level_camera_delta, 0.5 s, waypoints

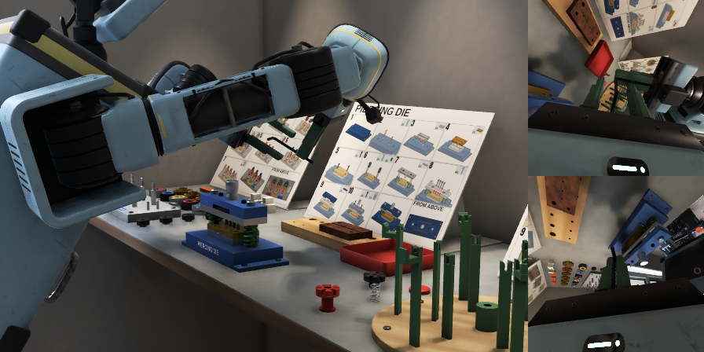R 76 189 1527, -48 86 16, -32 0 -95, 4. L 35 175 1539, 82 50 -29, 47 -87 -17, 40. Base. Camera 384, 0 15 99, 100 0 0

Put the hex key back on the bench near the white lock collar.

R493507479508481493496 L478489510501500503500 B500500500
